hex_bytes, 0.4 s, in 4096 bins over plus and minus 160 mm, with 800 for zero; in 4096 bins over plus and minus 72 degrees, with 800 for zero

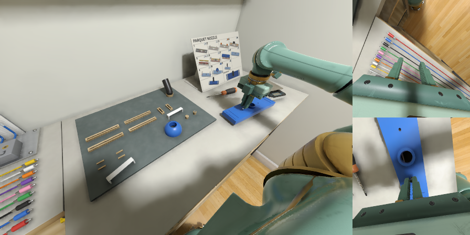R 317 337 431, 4 100 2, 48 0 -88, 8. L -470 245 -45, 0 100 1, -51 0 -86, 43. Base. Head -37 44. Camera 403, 0 70 72, 100 0 0

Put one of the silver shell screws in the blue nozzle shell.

7FB806877800809800FFF8008008008008008009BC800800800800800
